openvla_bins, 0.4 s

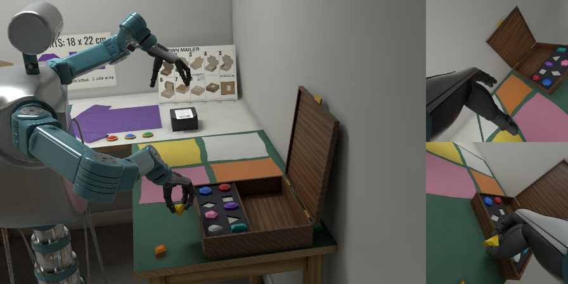R -101 192 1508, 5 91 41, 77 -29 56, 24, tips 15 25 124, 22 64 125, 4 64 126. L -145 -198 1693, 5 91 41, -100 4 2, 96, tips 15 12 123, 21 -106 124, 4 -106 125. Base. Camera 899, -5 -91 -41

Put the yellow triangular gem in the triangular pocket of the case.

176 126 127 130 165 146 23 128 128 128 128 128 128 128 128 128 128 128 128 128 128 128 255 128 128 128 128 128 128 128 128 128 128 128 128
